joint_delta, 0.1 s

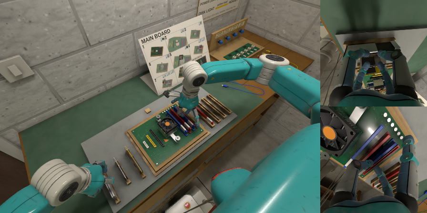R joints 65 44 -59 106 -101 94 -20, 429 -151 951, 0 5 -100, 2 -100 -5, 7, tips 0 -10 122, 81 0 120, 0 10 122, -76 0 121. L joints 65 76 -69 129 -99 65 113, 386 244 964, 17 -23 -96, 71 70 -4, 29, tips 0 21 123, 21 0 123, 0 -21 123, -21 0 123. Torso joints 480. Base. Camera 158 162 1521, 51 -35 -79, -58 -81 -2

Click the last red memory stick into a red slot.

R488551520539522504490504t500499501i510500493m500502501r488500493 L500500500500500500501501t500500500i500500500m500500500r500500500 B500500500
